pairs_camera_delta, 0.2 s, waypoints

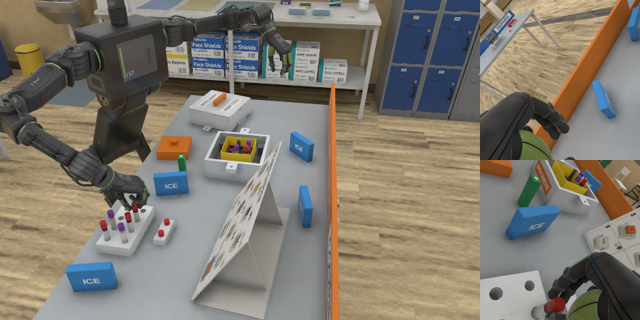R -321 136 1161, 1 82 57, 83 -33 46, 13, tips 15 32 125, 24 59 126, 6 61 125, -10 40 66, -22 39 60. L 152 -358 1522, 1 82 57, -77 -36 53, 30, tips 15 -24 125, 23 -69 126, 6 -69 125, -10 -40 66, -22 -39 59. Base. Camera 865, -1 -82 -57

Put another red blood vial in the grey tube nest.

R: position x=+0 y=+0 z=+0 grip=-13 thumb thumb_x=+0 thumb_y=+3 thumb_z=+0 index index_x=-1 index_y=-3 index_z=-1 middle middle_x=+0 middle_y=-5 middle_z=+0 ring ring_x=+0 ring_y=+0 ring_z=+0 little little_x=+0 little_y=+0 little_z=+0 | L: position x=+0 y=+0 z=+0 grip=+1 thumb thumb_x=+0 thumb_y=+0 thumb_z=+0 middle middle_x=+0 middle_y=+0 middle_z=+0 little little_x=+0 little_y=+0 little_z=+0 | base forward=+0 left=+0 turn_left=+0.0
